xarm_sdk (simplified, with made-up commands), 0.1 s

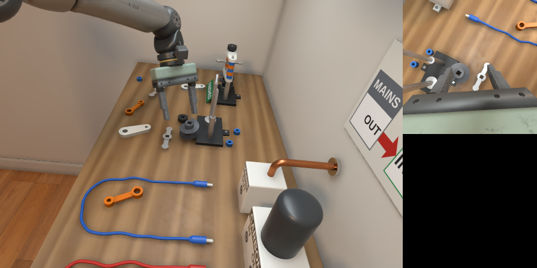R 655 -63 99, -17 -47 -87, -94 34 0, 70. Base. Camera 252 -438 493, 62 45 -64, 66 -75 10
arm.set_servo_cartesian([654.7, -63.4, 98.7, 179.8, -29.9, -109.9])
arm.set_gripper_position(541)
base.move(0.0, 0.0, 0.0)

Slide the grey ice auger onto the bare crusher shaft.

arm.set_servo_cartesian([661.4, -67.1, 95.8, 180.8, -29.4, -110.4])
base.move(-0.1, 0.0, 0.0)
